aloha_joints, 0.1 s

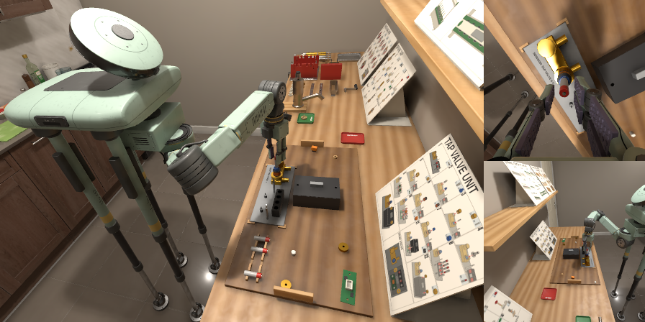R joints 57 115 -66 122 -56 96 11, 565 78 142, 0 -1 -100, 87 -49 1, 30. Torso joints 611. Base. Camera 723 -694 727, -28 75 -60, 96 26 -12
[0.994, 2.006, -1.144, 2.128, -0.983, 1.671, 0.200, 0.25, 0.611, 0.000, 0.000, 0.000]

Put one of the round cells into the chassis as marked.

[0.992, 2.003, -1.144, 2.126, -0.982, 1.666, 0.200, 0.08, 0.611, 0.000, 0.000, 0.000]
